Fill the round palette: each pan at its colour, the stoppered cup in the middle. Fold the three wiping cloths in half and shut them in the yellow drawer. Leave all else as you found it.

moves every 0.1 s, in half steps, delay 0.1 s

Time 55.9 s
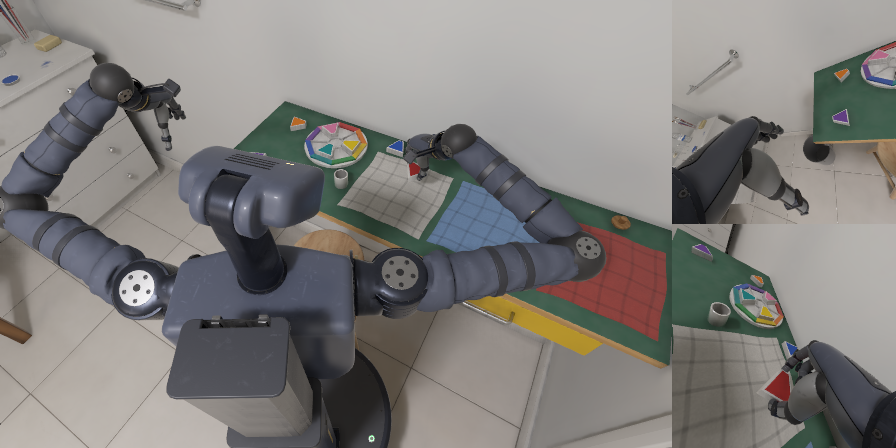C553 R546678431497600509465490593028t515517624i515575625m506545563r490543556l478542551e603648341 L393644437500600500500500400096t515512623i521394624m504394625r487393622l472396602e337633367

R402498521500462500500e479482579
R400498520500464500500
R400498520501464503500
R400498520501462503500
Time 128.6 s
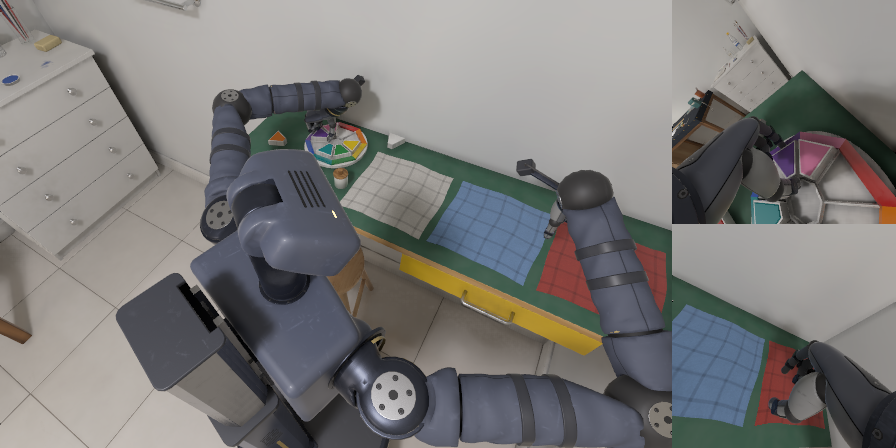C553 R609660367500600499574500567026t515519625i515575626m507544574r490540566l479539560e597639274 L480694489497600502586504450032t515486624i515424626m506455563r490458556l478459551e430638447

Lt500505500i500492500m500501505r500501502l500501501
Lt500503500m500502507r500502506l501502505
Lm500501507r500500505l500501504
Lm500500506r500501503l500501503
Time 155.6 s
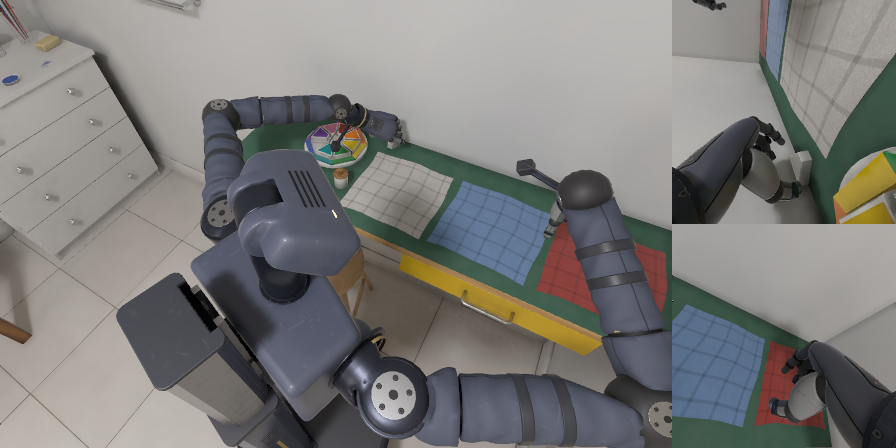C553 R609660367500600499574500567026t515519625i515575626m507544574r490540566l479539560e597639274 L535691478540572557417503555040t515491624i515416625m506456574r490460566l479461559e421643446

hold
hold
Lt500496500i500504500
L502504501t500495500
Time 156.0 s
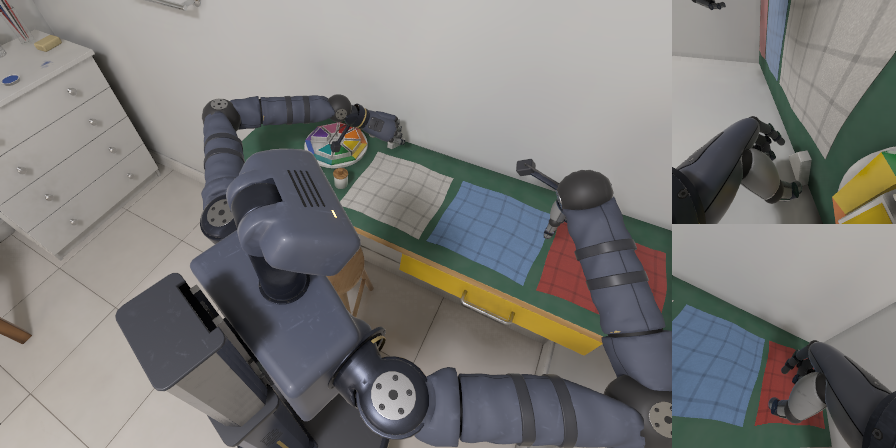C553 R609660367500600499574500567026t515519625i515575626m507544574r490540566l479539560e597639274 L535691478540572557417503555040t515491624i515416625m506456574r490460566l479461559e421643446

L501508503i500505500
L502510504t500496500i500504500
L502510504t500498500
L501512503t501493499i501507499m500500498r500500498l500499499
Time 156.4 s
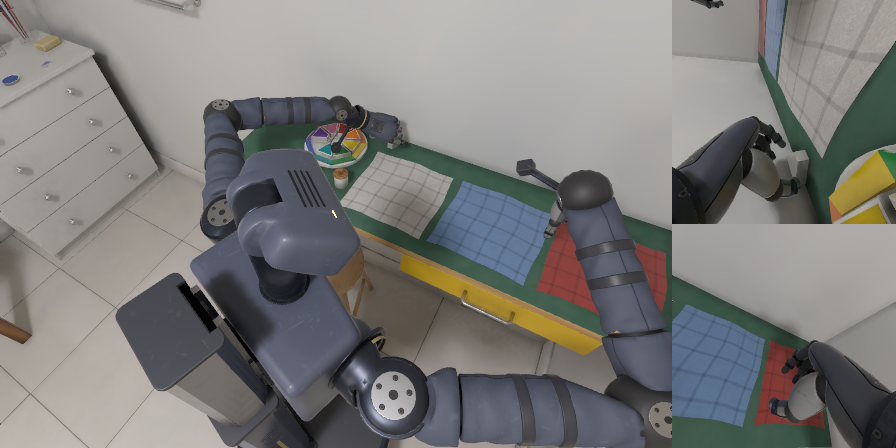C553 R609660367500600499574500567026t515519625i515575626m507544574r490540566l479539560e597639274 L536693479540572557417503555031t515485624i515422626m506456574r490460566l479461559e422644446

L501512503t500499500i500502500m500500501r500500501l500500501
L501510503i500499500m500500501r500500501l500500501
L501510503
L501510503t500501500
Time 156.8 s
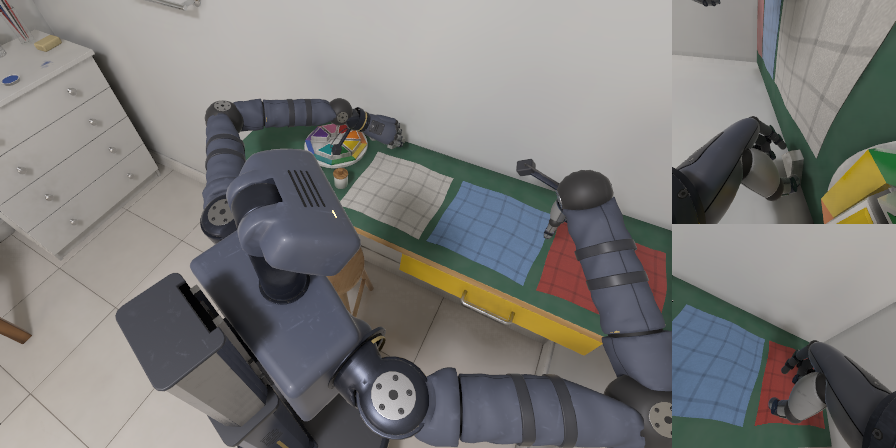C553 R609660367500600499574500567026t515519625i515575626m507544574r490540566l479539560e597639274 L536695479540572557417503555028t515483624i515424625m506457574r490460566l479461560e423645446

L503510502
L503510502
L501510503
hold
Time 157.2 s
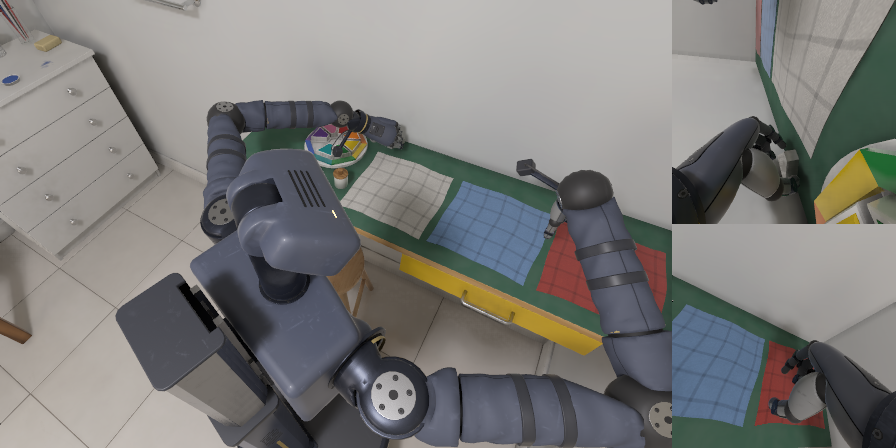C553 R609660367500600499574500567026t515519625i515575626m507544574r490540566l479539560e597639274 L536698480540572557417503555029t515484624i515423625m506456574r490460566l479461560e424646446

L500502500
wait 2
Lt500498500i500501500
Lt500495500i500505500
hold
Lt500496500i500505500
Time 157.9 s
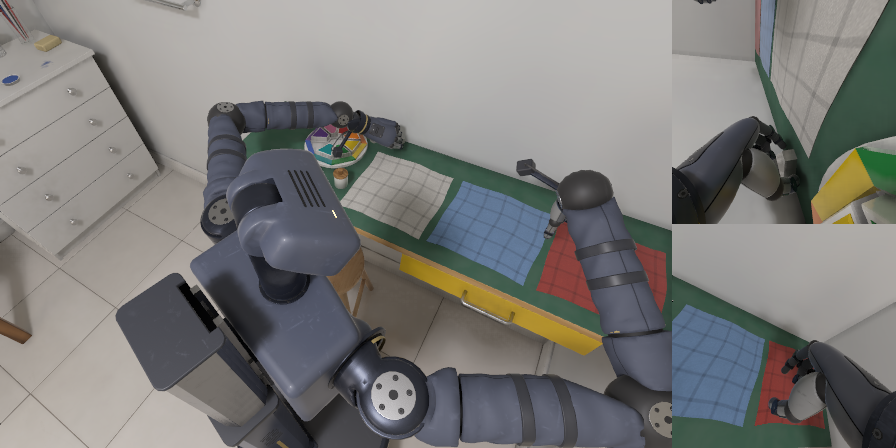C553 R609660367500600499574500567026t515519625i515575626m507544574r490540566l479539560e597639274 L536698480540572557417503555028t515483624i515424625m506456574r490460566l479461560e424646446

Lt500496500i500505500
Lt500496500i500505500
Lt500496500i500505500
Lt500496500i500499500
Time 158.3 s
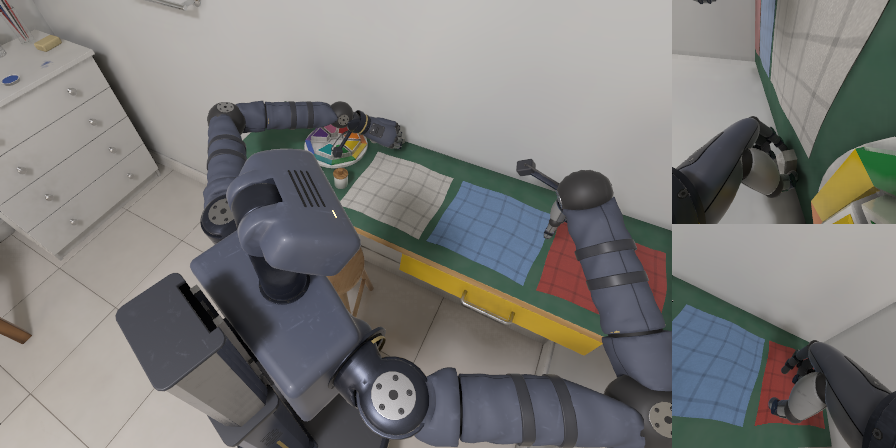C553 R609660367500600499574500567026t515519625i515575626m507544574r490540566l479539560e597639274 L536698480540572557417503555018t515477624i515431625m506456574r490460566l479461560e424646446

Lt500498499i500503499
Lt501494498i501507498m500500498r500500498l500499498
Li501509498m500500497r500500497l501500497
L500500500t501494499m500500497r500500497l501500497
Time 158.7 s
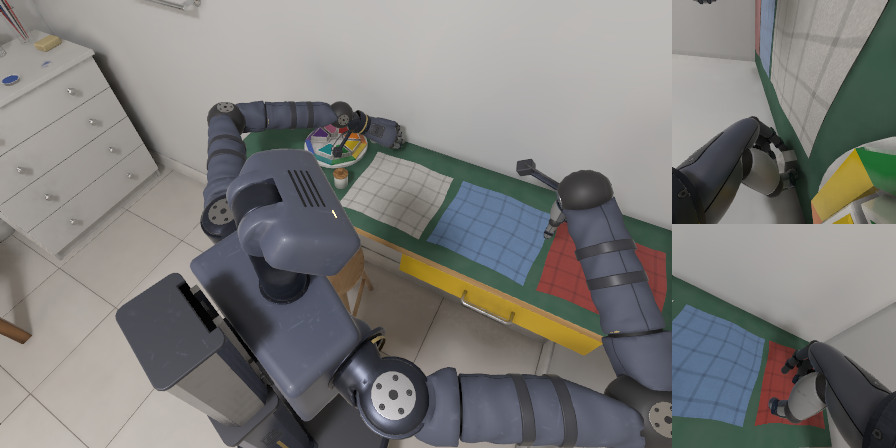C553 R609660367500600499574500567026t515519625i515575626m507544574r490540566l479539560e597639274 L536698480540572557417503555016t515475624i515432625m506456574r490460566l479461559e424646446

Lt500495499m500500497r500500497l501500497
Lt500494499m500500497r500500497
Li500505499m500500497r500500497l500500498
Lt500494499m500500497r500500497l500500498
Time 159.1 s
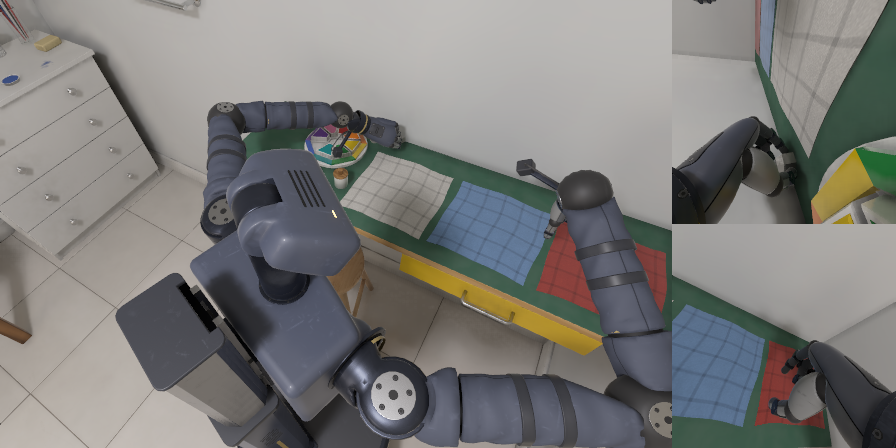C553 R609660367500600499574500567026t515519625i515575626m507544574r490540566l479539560e597639274 L536698480540572557417503555012t515473623i516436624m507456569r490460561l479461555e424646446

Lt500493499i500506499m500500497l500499498
Li501507499m500500497r500499497l500499498
Lt500492498i501508498m500500497l500499498
Li501509498
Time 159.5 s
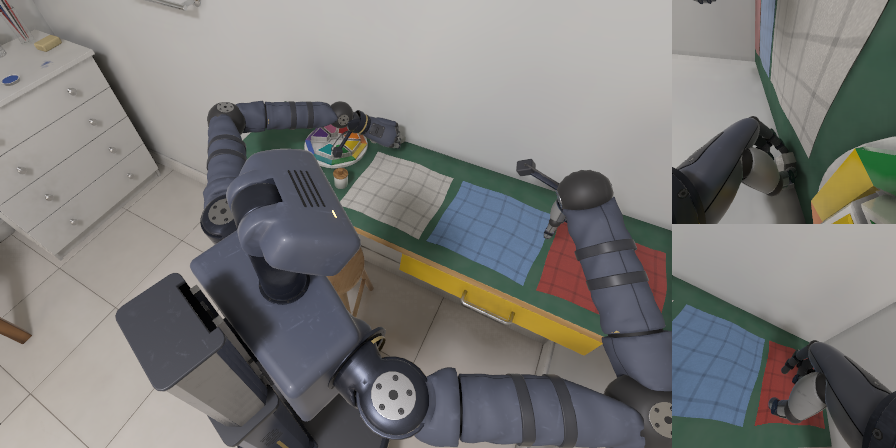C553 R609660367500600499574500567026t515519625i515575626m507544574r490540566l479539560e597639274 L536698480540572557417503555011t515472624i515436625m507456565r490459558l479460552e424646446

Lt501491498m500499498r499499499l500499499
hold
L498498499t501490498i502509497r500499499
L496496495i502510497r500498499
L494494491
L491492487t500493498
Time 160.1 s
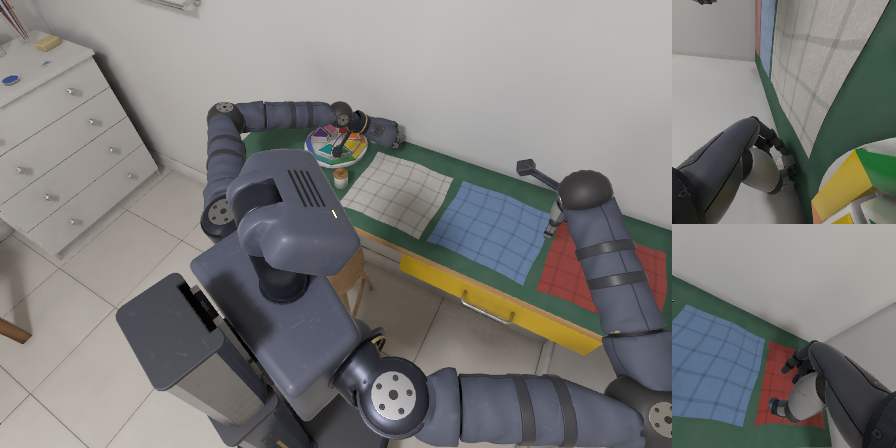C553 R609660367500600499574500567026t515519625i515575626m507544574r490540566l479539560e597639274 L536698479540572557417503555006t516468623i516439624m507455563r490458556l478459551e423646446

L493492489t500493498
L495494492t500499500i500501500
L498496496t500501501i500500501
Lt499508503i498491503m500500503r500501502l500501502
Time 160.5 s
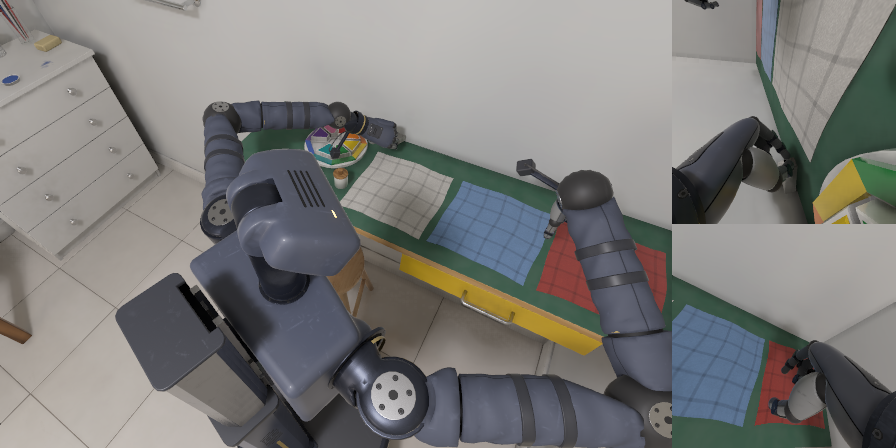C553 R609660367500600499574500567026t515519625i515575626m507544574r490540566l479539560e597639274 L534697477540572557417503555000t516462622i517445622m507455563r490457556l478459551e421645446

Lt499502502i499497502m499501512r500503510l501502509
Lt499499501i499500501
Lt500495500
Lt500495500i500504500r500500502l500500501
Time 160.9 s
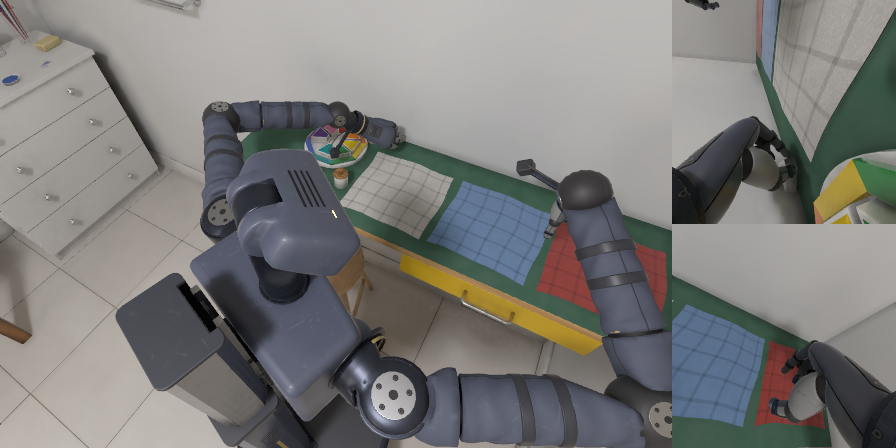C553 R609660367500600499574500567026t515519625i515575626m507544574r490540566l479539560e597639274 L534696477540572557417503555002t515465624i516441625m506457573r490460564l479461558e421645446

Lt500496500i500504500
Lt500496500i500504500
Lt500496500i501504500
L499492497499496502500t500498500i501504500
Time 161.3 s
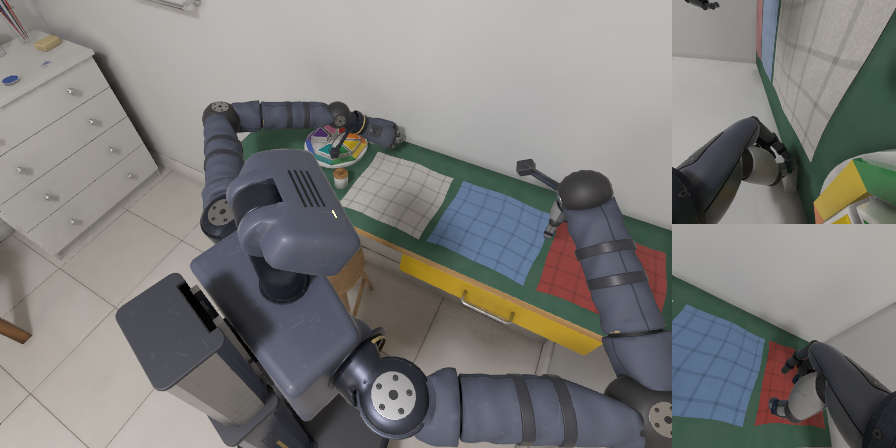C553 R609660367500600499574500567026t515519625i515575626m507544574r490540566l479539560e597639274 L534696477540572557417503555000t515460624i516445625m506456575r490460566l479461560e421645446

L499478494496492502500t500496498i500503498m500500499
L495468482492486505500t501490496i502510496m501500497r500500497l500500497
L487470468487478509500t501490497l501500497
L483490456487476506500t500496499i500504499m500500497r500500497
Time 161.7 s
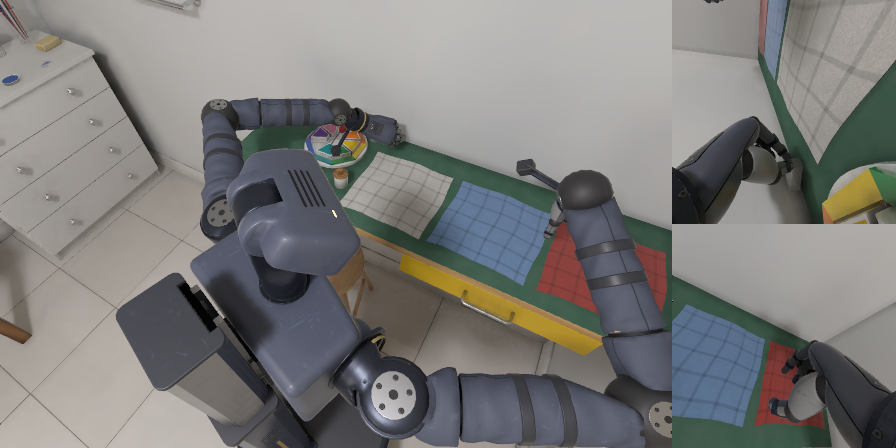C553 R609660367500600499574500567026t515519625i515575626m507544574r490540566l479539560e597639274 L534693475535574557414503550000t515458624i517448625m506456573r490460565l479461559e421643446

L479530447491480504500t500496499m500500497r500500497l500500498
L475560442493484503500i500504499m500500497
L474568441496486502500t501497499m500500497r500499498l500499498
L475566439496486502500i501504499m500500499
